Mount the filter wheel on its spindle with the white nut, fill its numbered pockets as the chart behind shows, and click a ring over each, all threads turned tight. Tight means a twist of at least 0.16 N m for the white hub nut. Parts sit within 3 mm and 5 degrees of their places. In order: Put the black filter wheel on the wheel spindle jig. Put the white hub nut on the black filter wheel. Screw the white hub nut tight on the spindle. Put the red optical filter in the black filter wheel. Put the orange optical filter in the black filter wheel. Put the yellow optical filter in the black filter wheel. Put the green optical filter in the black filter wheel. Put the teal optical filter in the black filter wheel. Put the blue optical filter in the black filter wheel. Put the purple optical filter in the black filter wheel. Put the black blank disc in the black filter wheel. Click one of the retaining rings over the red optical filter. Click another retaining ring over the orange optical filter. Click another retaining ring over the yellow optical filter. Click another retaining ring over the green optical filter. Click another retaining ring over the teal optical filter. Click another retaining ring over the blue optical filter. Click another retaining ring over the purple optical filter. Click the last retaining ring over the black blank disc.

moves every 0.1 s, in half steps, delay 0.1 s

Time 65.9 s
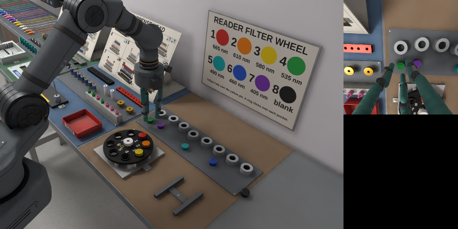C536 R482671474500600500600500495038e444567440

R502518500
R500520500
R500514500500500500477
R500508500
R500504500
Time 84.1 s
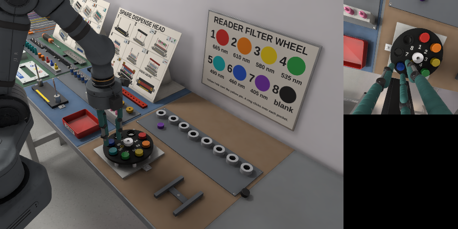C536 R454663434501600500598499517038e415548415

R558488548498494502500
R571492558500492500500
R581500569500492500500
R589508575502494500500
R591516575502494500500
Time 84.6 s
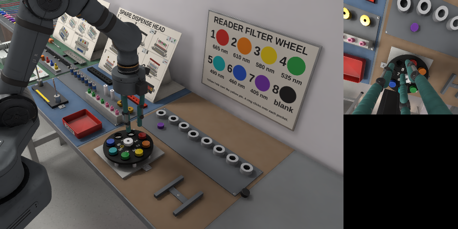C536 R471661448500600499597501523038e427552422

R585522570502494498500
R569528558502492498500
R554530546502492498500
R540530532504494499500
R527528522
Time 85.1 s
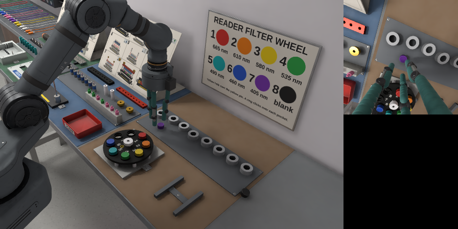C536 R490668464499600498596501529038e447565434

R513516510
hold
R500500500
R500500500
R500502500
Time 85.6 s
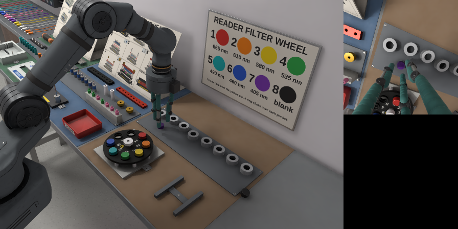C536 R492671466500600500595500530038e450569436

R500510500500498498500
R500516500
R500518500
R500516500500500500477
R500510500
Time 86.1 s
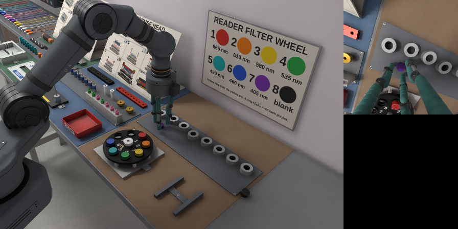C536 R492675466501600500595500531038e450570436

R500504500
hold
hold
hold
hold
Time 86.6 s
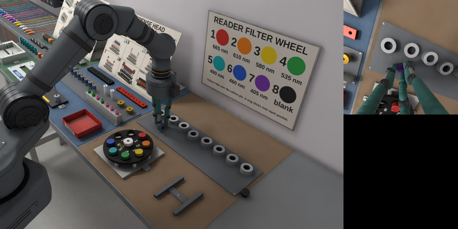C536 R492675466501600500595500530024e451570437

hold
R498486500
R492472497500498500500
R476462485500490500500
R457460472500484500500
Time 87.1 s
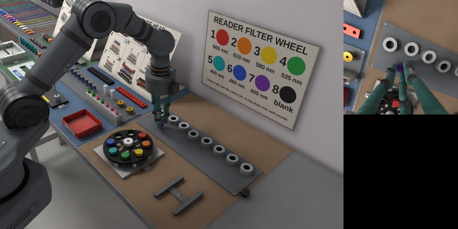C536 R490671465501600500594499533024e447566435

R439460459500480502500
R424462449498480502500
R413468442498480502500
R407474439498480502500
R413486444498480502500
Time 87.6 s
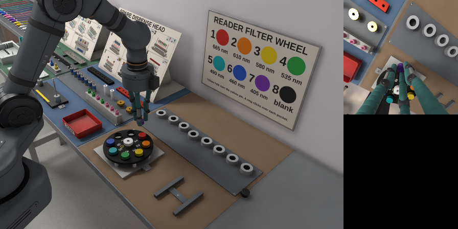C536 R470661451501600501587498550024e428552424

R428498452498480502500
R446512465497482504500
R465518475497486504500
R483512488
hold
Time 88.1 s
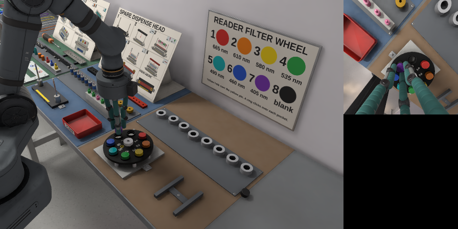C536 R457663443500600501579500561024e420549419

R498500500
hold
R500502500
R500510500
R500518500
R500518500e503510510
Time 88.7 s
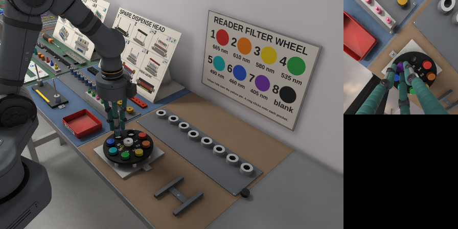C536 R457665443500600500579500561024e421550420

R502516500
R500512500
R500510500
R500506500
hold
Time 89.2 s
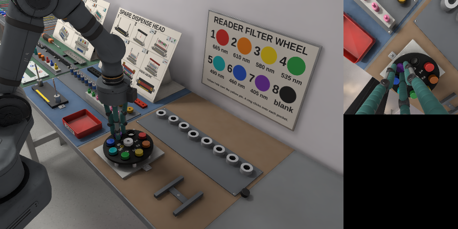C536 R457668443500600501579500561024e421551421

hold
R500502500500500500510
R500500500
hold
R500494500
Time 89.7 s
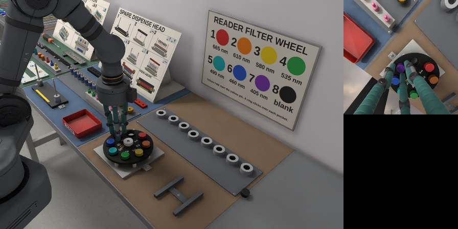C536 R457668443500600501579500561034e421551421

R500478500
R504462497500500500504
R528464484502504502500
R557474469501508504500
R583486457503508504500
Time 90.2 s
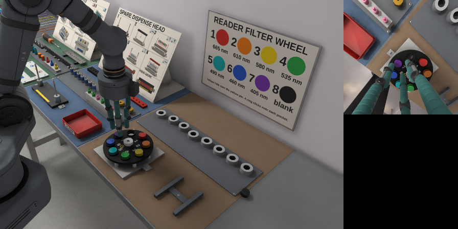C536 R461661441500600501580500560038e420549419

R598492449503508506500
R604496445503510506500
R611500442503510504500
R611504440504510503500
R611504440504510503500
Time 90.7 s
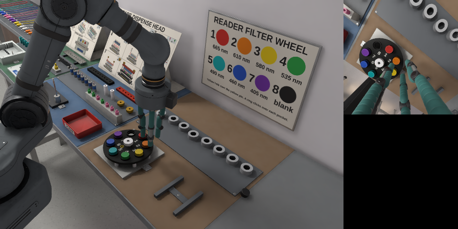C536 R491660425494600505585503552038e446554411

R611506440503510504500
R611508440503510504500
R611512440503510504500
R611512440504510503500
R611514442504510503500
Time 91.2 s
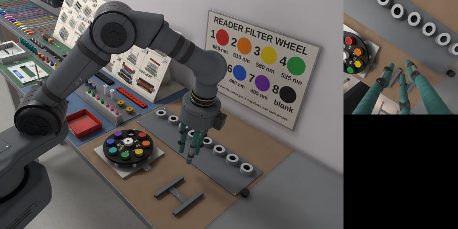C536 R520662408489599508590506544038e474565399

R611516442504510503500
R606518444504510503500
R600520449504510503500
R587520455504510503500
R572518463506510503500
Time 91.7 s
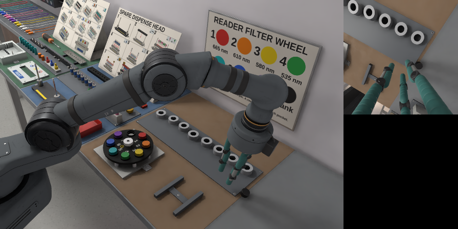C536 R545666395485598511593510537038e495582387

R554516475504508503500
R530512488e536598456
R510506499502502498500e515554478
Re505518493
hold
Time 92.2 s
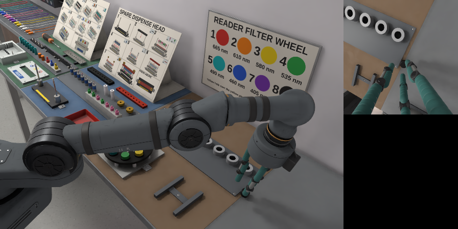C536 R554669390484598513594511532038e507605374

R502500500
hold
R500508498
hold
hold
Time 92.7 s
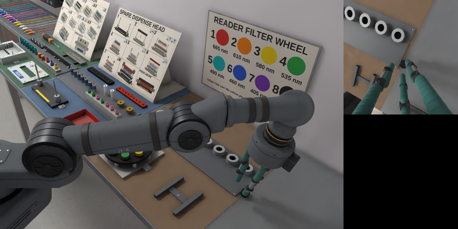C536 R554670389484598513594511532038e508606374

R502500500
hold
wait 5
R498498500
R498496500
R500496498e501488504
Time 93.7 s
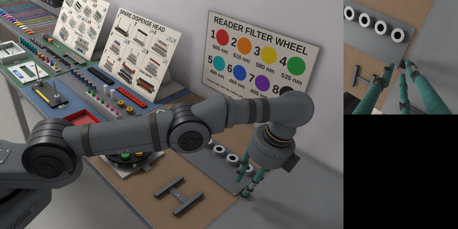C536 R554670389484598514594510532038e508606374

R500498500502500500500e501492504
R498502502e504502501
Re504508501
hold
hold
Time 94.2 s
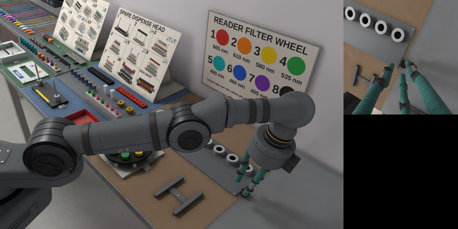C536 R554670389484598515594510532038e508606374

hold
R500500500
hold
R500504500
hold
hold
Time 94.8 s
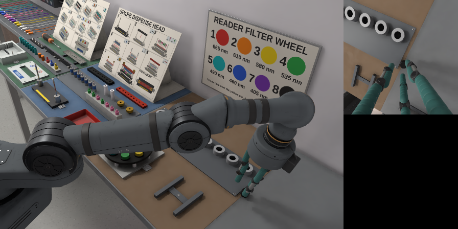C536 R554670389484598514594510532038e508606374

hold
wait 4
R498498500
R498496500
R500496498
hold
